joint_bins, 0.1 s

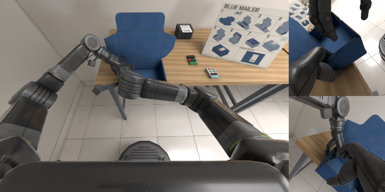R joints 60 5 -70 116 8 -98 63, 431 104 963, 31 10 -94, 90 28 33, 76, tips 14 1 124, 21 93 125, 4 93 125, -13 93 122, -27 93 108. L joints 65 34 -55 76 93 -79 -56, 531 141 885, 0 0 -100, -2 100 0, 5, tips 15 -40 123, 21 -60 125, 4 -60 125, -12 -62 121, -28 -59 109. Torso joints 279. Base. Head 0 55. Camera 90 2 1354, 53 0 -85, 0 -100 0

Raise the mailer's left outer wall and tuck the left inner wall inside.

128 127 128 127 128 128 128 203 128 128 128 128 128 128 128 128 128 128 128 128 128 128 128 128 128 128 128 128 128 128 0 128 128 128 128 128 128 128 128 128 128 128 128 128 128 128 128 128 128 128 128 128
